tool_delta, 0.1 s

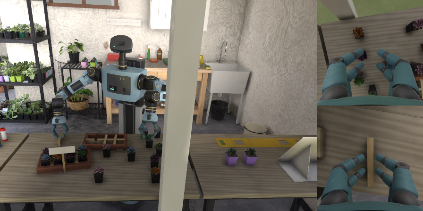R -615 845 1406, 7 95 -30, -97 0 -23, 23, tips 19 -20 131, 19 20 130, -19 20 130, -19 -19 130. L -22 676 1158, -4 93 -37, -100 -1 10, 29, tips 19 22 131, 19 -22 131, -19 -23 131, -19 23 131. Base. Camera 886, 2 39 92, 100 -5 0

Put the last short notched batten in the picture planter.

R496500513500500500498t500503499i500496499m500496499r500504499 L500500500t500500500i500500500m500501500r500500500 B500500500
